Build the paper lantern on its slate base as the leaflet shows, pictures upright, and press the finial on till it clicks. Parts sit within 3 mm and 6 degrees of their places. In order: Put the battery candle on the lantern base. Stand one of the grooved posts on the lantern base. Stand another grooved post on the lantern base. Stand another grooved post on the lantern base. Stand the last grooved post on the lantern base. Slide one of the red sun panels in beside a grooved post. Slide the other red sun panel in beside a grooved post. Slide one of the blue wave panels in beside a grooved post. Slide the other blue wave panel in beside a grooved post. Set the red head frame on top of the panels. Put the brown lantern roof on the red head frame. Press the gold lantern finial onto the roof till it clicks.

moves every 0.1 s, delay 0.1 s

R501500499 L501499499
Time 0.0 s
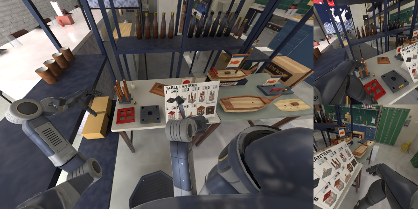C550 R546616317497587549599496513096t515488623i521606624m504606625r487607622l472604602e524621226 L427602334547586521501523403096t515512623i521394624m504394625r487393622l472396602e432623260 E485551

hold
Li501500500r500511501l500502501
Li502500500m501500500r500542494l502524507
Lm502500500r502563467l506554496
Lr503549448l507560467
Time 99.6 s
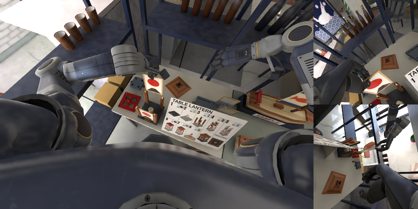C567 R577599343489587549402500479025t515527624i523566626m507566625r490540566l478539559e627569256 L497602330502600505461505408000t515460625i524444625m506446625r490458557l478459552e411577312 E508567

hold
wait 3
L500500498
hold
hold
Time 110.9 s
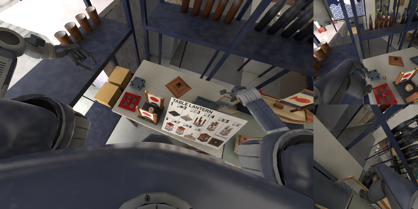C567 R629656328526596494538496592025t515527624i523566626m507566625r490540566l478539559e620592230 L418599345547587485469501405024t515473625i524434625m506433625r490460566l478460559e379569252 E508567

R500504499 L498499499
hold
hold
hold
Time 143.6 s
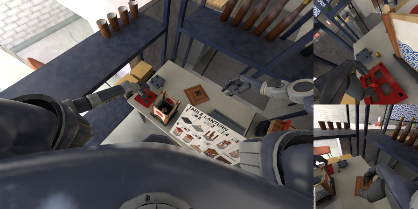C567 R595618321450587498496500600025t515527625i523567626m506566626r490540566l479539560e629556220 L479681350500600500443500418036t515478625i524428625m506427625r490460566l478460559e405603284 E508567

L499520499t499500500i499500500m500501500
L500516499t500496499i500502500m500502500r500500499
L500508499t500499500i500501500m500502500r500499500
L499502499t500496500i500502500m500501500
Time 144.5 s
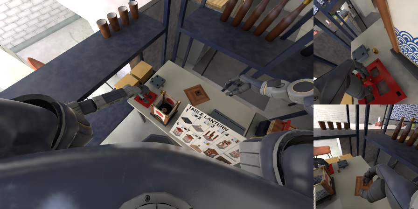C567 R595618321450587498496500600025t515527625i523567626m506566626r490540566l479539560e629556220 L479688350500600500443500418023t515472624i524434625m506433625r490460566l478460559e408606283 E508567

Lt500496500i500505500m500504500
Li500505500m500504500
Lt500496500i500505500m501504500
Lt500496500i500501500m501504500
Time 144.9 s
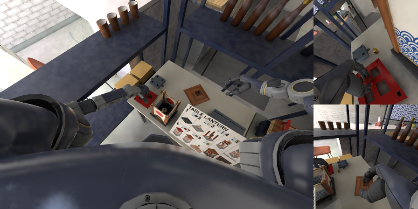C567 R595618321450587498496500600025t515527625i523567626m506566626r490540566l479539560e628556220 L479688350500600500443500418015t515469624i524440626m506438625r490460566l478460559e408606283 E508567

Lt499500500i500499500m500504501
Lm500502500
Lt500495499i500505499r500500499
Lt501489497i499507498m500503498r500500497l501500498
Lt501488497i499507498m499504498
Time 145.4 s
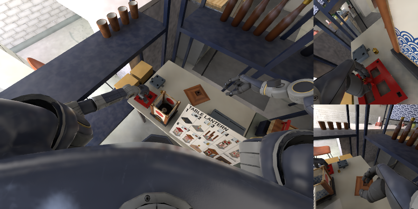C567 R595618321450587498496500600025t515527625i523567626m506566626r490540566l479539560e628556220 L479688350500600500443500418013t515468625i524440626m507440626r490460566l478460559e408606283 E508567

L499498499r500500497l501500497
L500491499m500504498r500500497
L500481499r500500497l500500498
L501469499r500500497l500500498e488489505
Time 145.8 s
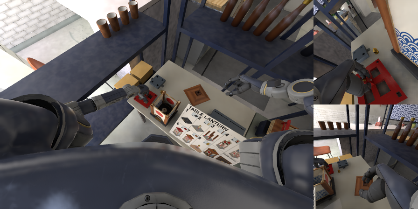C567 R595618321450587498496500600025t515527625i523567626m506566626r490540566l479539560e629556220 L479686350500600500443500418011t515467624i524441626m506440625r490460562l479460556e406605283 E508567

L502460498500501500500
L503454497r500499497l500499498
L503450498500501500500
L504448498
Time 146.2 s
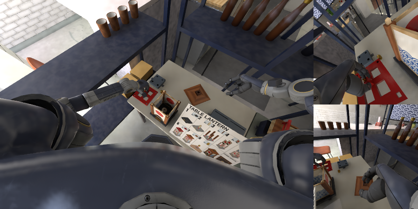C567 R595617321450587498496500600025t515527625i523567626m506566626r490540566l479539560e629555220 L480667350500600500442500418011t515467624i524441626m507440625r490460559l478460553e400597285 E508567

L504448497500501500500t502489497m499505498r500499498l500499498e490478513
L507450494e493478515
L511452491499502500500
L518455486r499498499
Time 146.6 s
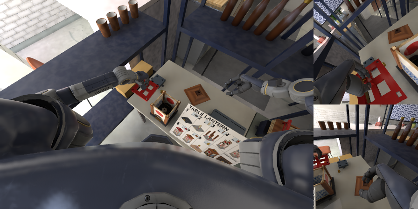C567 R595617321450587498496500600025t515527625i523567626m506566626r490540566l479539560e629555220 L483644348500600500441500419011t515467625i524441626m506440625r490459556l478459551e397588291 E508567

L523459482500501500500
L527463478500501500500e513491523
L530467475500502500500e519491527
L533474471e523497527
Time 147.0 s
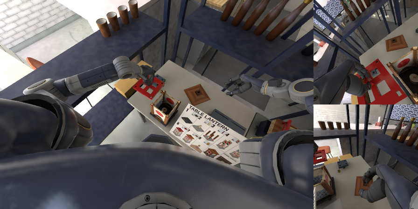C567 R595617321450587498496500600025t515527625i523567626m506566626r490540566l479539560e629555220 L494627340500600500439500421011t515467625i524440626m506440625r490457556l478458551e402584301 E508567

L534481468e530500527
L534489464e534503526
L532497463500501500500e537506522
L527508465e532511514
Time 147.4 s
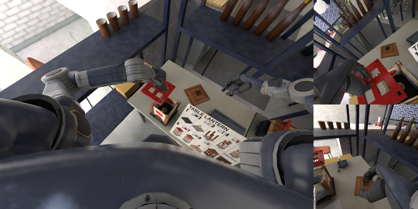C567 R595617321450587498496500600025t515527625i523567626m506566626r490540566l479539560e628555220 L509620325500600500438500421011t515467625i524440626m506440625r490457556l478458551e417585312 E508567

L520517470500502500500
L510522482
L502521493
L499515498
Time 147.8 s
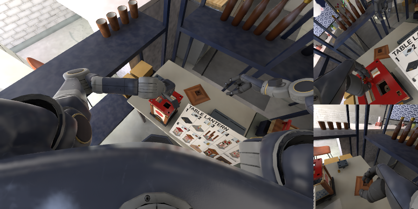C567 R595617321450587498496500600025t515527625i523567626m506566626r490540566l479539560e628555220 L516628316500600500437500423011t515467625i524440626m506440625r490457556l478458551e423591312 E508567

L499509499
L499504499
L499501499
L499500499
